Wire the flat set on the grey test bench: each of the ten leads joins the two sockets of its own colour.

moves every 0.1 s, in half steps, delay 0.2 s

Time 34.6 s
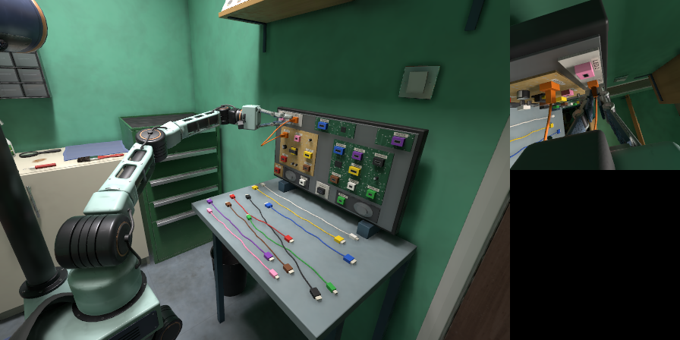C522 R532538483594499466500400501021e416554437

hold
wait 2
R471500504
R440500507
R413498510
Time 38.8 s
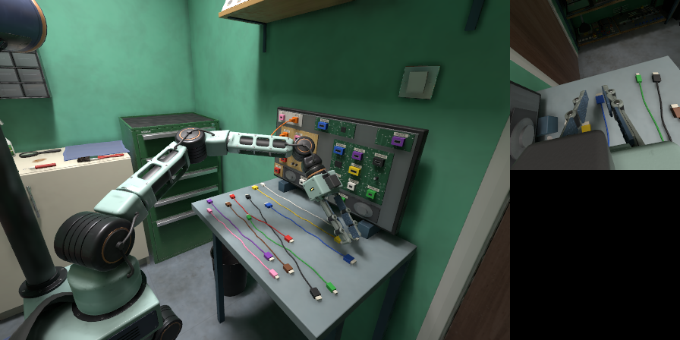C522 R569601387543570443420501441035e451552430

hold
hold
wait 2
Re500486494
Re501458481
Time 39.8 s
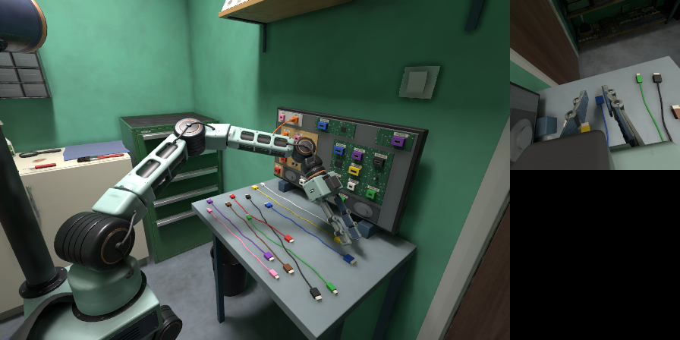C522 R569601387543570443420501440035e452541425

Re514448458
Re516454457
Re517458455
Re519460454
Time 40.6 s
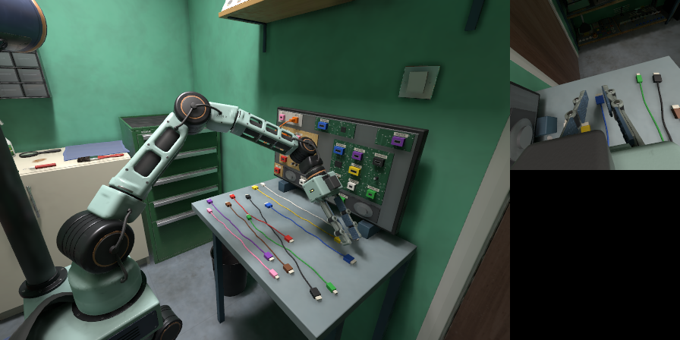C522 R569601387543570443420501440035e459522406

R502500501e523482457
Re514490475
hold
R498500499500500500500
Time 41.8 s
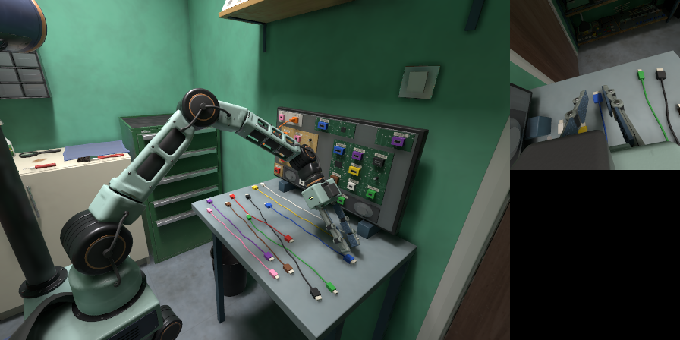C522 R569610387543570443420501440035e465521400

R500522500
R500510500
hold
R500500500500500500465
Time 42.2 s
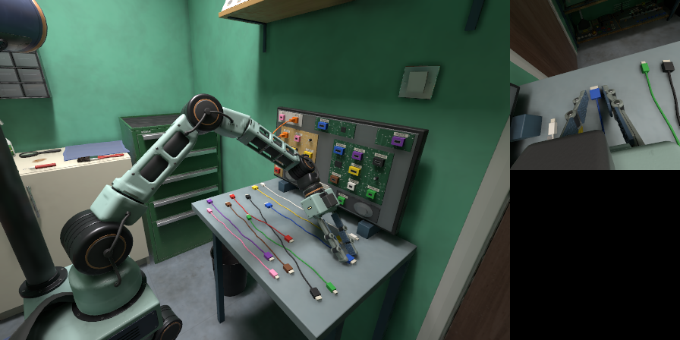C522 R569615387543570443420501440035e466523401

hold
hold
hold
hold
hold
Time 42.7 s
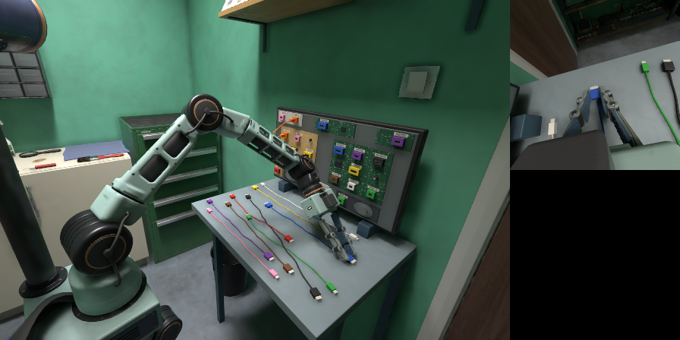C522 R569615387543570443420501440022e467523401

hold
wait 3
R505478508500494500500
R511454517500486500500
R512442526500476500500
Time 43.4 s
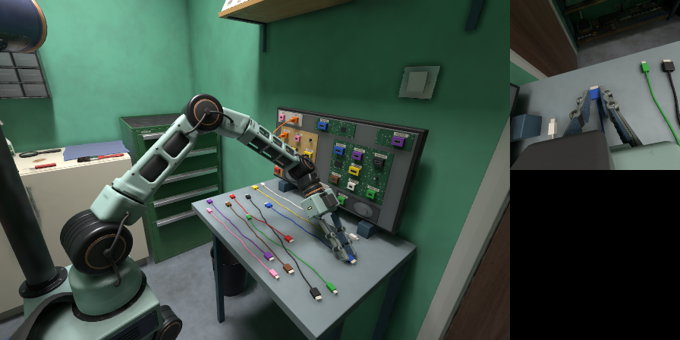C522 R569614387544569443421501439022e466523401

R510444531500468500500
R507444537500464500500
R504448536500464500500
R502452535500466500500
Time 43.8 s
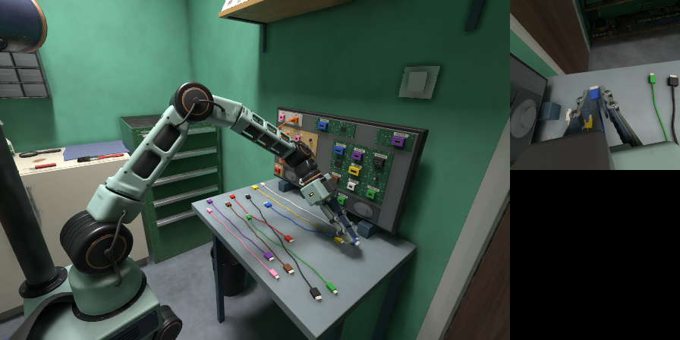C522 R571601394556570455436501423022e460514396

R500454534500466500500
R498456533500464500500
R495458530500464500500
R494458532501464503500
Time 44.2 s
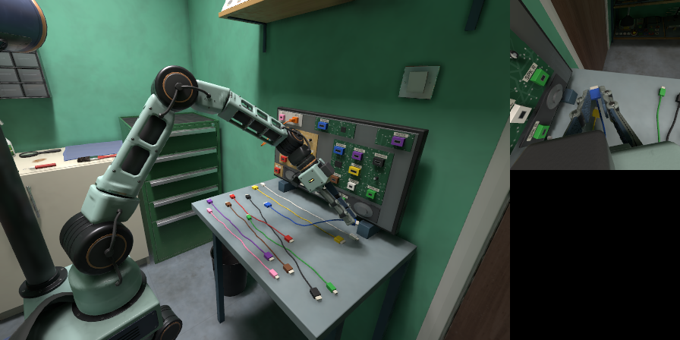C522 R571591401566569471459500409022e453506388

R494460534501464503500
R493462529500466500500
R491460531500466500500
R488460532502464501500
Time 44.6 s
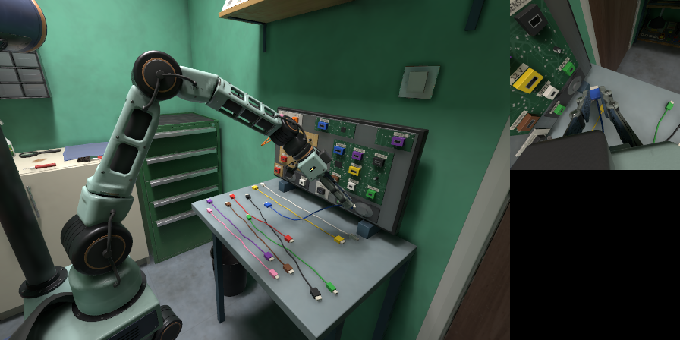C522 R570582408571570489485500401022e448500379

R488460532502464501500
R489460530500464500500
R486460531500464500500
R484458530500464500500
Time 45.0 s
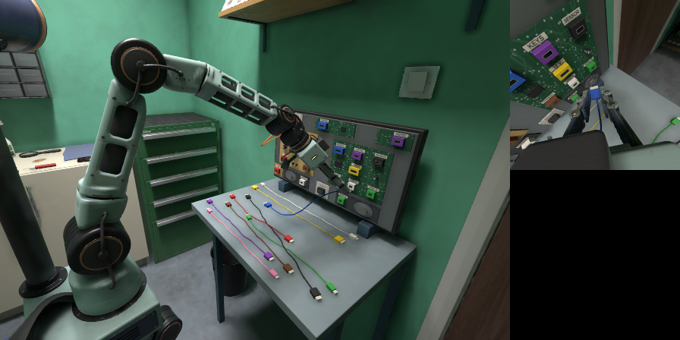C522 R567573415571570509512500401022e444497370

R485456533500464500500
R485454535500464500500
R482452536502464501500
R481450538503464499500
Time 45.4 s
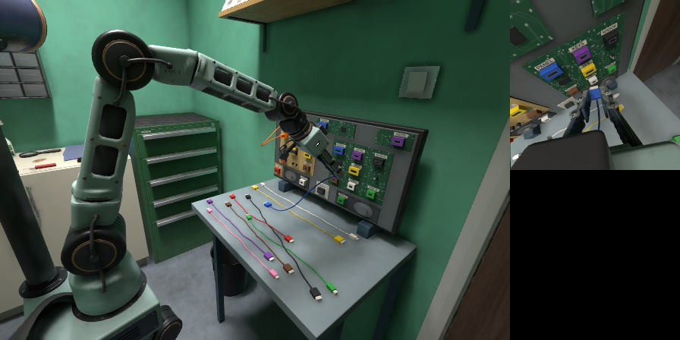C522 R564563422567570527538500407022e442495363

R484452537501468498500
R492460533500478500500
R500472528500488500500
R503486516
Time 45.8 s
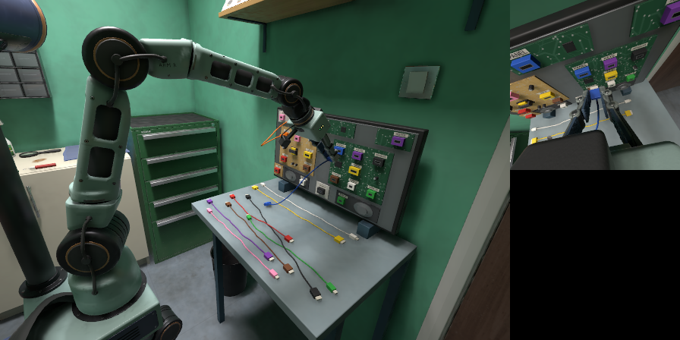C522 R561552431559569542558501418022e443495360

hold
R500500500
hold
hold
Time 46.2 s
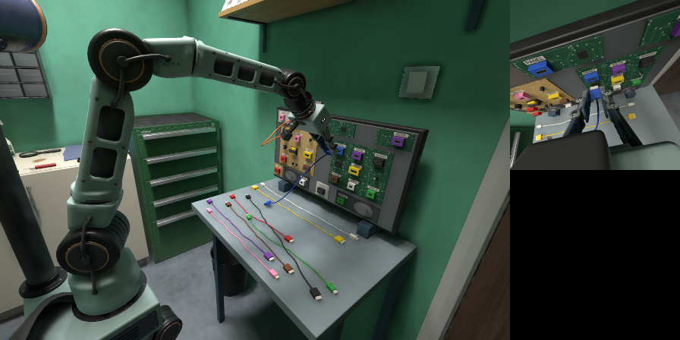C522 R561551432559569543559500419022e444495360

hold
hold
R502500501500498500500
R507500505
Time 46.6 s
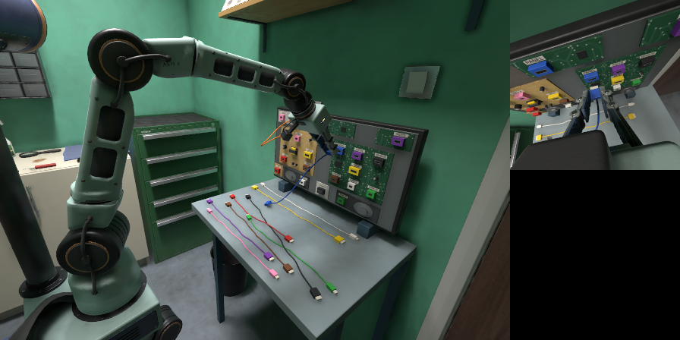C522 R561551432559569543559500419022e444495360

R513500511498498499500
R516500515
R517500513
R517498511500500500500
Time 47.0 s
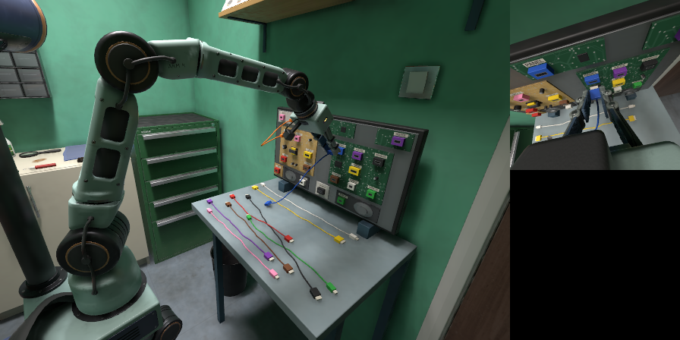C522 R563551434558569543560499420022e446496361

R514498509
R507500505
R505500504
hold
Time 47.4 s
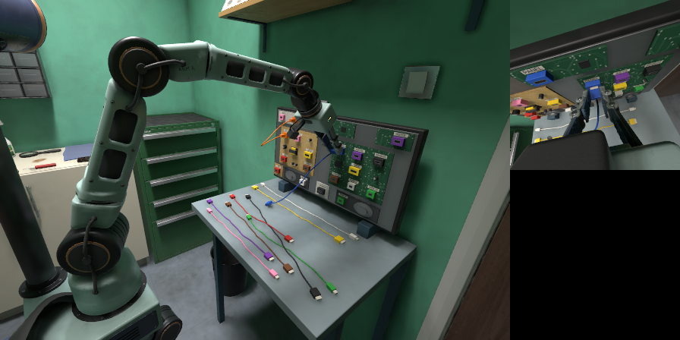C522 R565551435558570543560499420022e449497362

hold
hold
R510500508
R517500513
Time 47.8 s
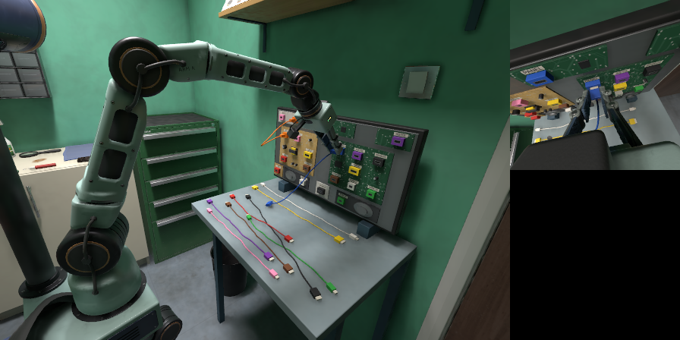C522 R565551435558570543560499420022e449497362

R522500517
R522502517
R517502513
hold
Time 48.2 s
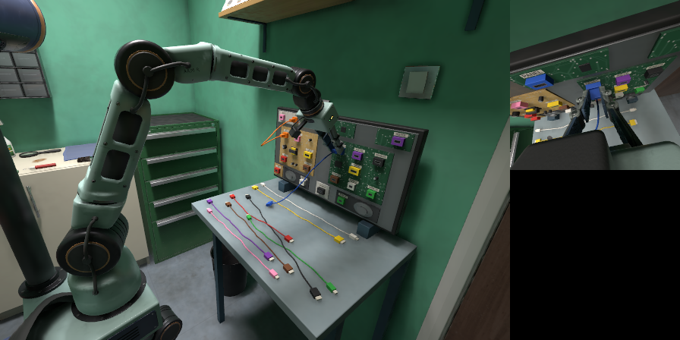C522 R567551437557571542560499420022e452498364

R512502509
R505502504
R500502500
R497500497
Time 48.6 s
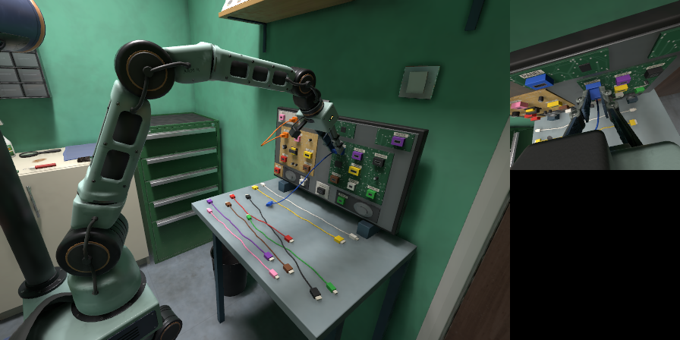C522 R567551436557570542560499420022e451498363

hold
hold
R498500499500500500512
R500500500
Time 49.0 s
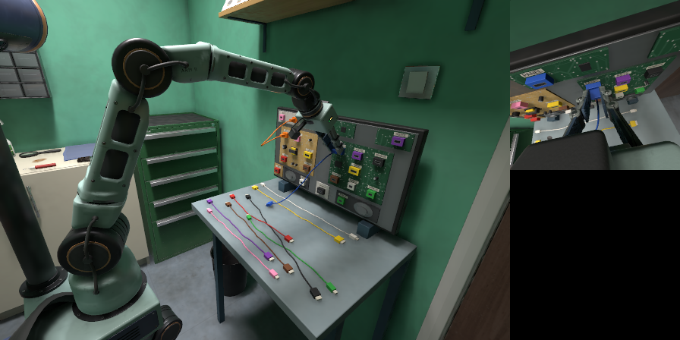C522 R567551436558569543560499420022e450497363

hold
hold
hold
hold
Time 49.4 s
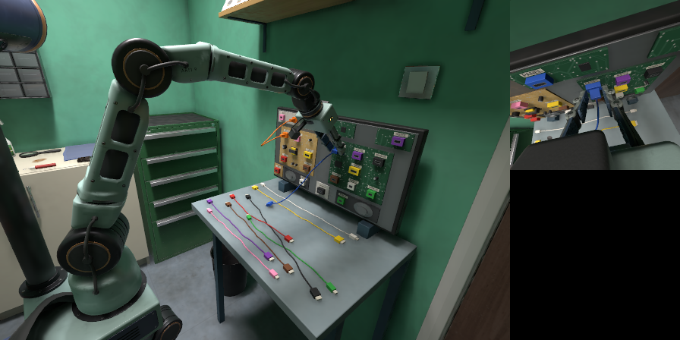C522 R567551436558569543560499420034e450497363

hold
R481486489
R461476479498496499500
R448488495494488498500
R448516519491478501500
R452528527487470500500
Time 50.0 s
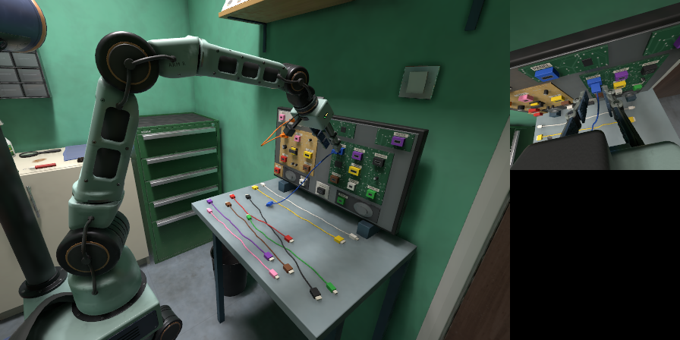C522 R559548434557569544563497422034e444495360

R457528524485468499500
R461526524485468499500
R464528523487466500500
R467526520488466498500
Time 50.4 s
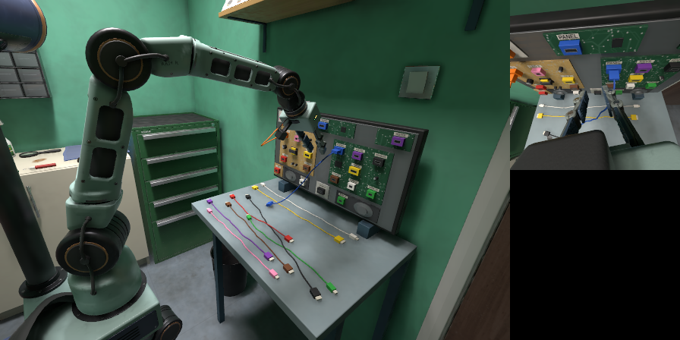C522 R550554440547574549579489440034e443495360

R468528518485468499500
R470528517485468499500
R473528515488468498500
R472530513488468498500
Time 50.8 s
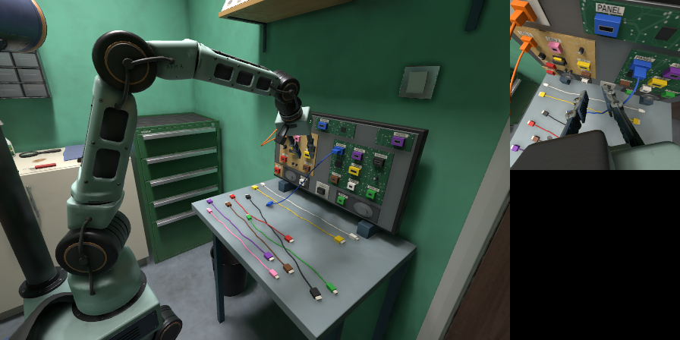C522 R542561444534579551592482465034e446495360

R472532513485466499500
R474532512485466499500
R478532509488468498500
R478532507488468498500
